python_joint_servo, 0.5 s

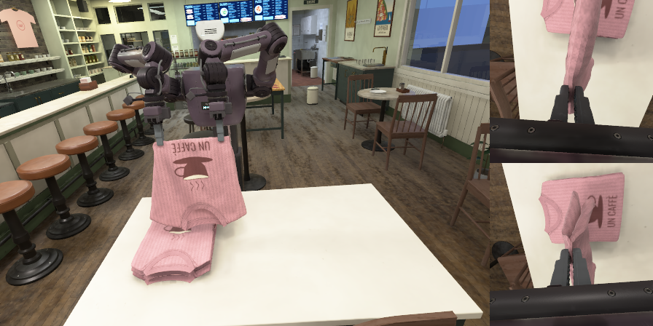R joints 128 20 -114 78 -83 30 49, 576 -124 441, 14 1 -99, -99 -8 -14, 5. L joints 135 13 -123 82 -73 38 -112, 561 82 442, 14 1 -99, -99 -8 -14, 8. Torso joints 831. Base. Camera 1448 234 752, -91 -8 -42, -6 100 -7
right.servo_j([2.226, 0.348, -1.991, 1.354, -1.446, 0.516, 0.859])
right.gripper.move(0.005)
left.servo_j([2.354, 0.223, -2.153, 1.424, -1.266, 0.670, -1.949])
left.gripper.move(0.008)
torso.move(0.831)
base.move(0.000, 0.000, 0.000)

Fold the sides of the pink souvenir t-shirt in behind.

right.servo_j([2.227, 0.350, -1.992, 1.354, -1.447, 0.517, 0.857])
right.gripper.move(0.002)
left.servo_j([2.354, 0.220, -2.152, 1.422, -1.267, 0.671, -1.948])
base.move(0.000, 0.135, 0.002)
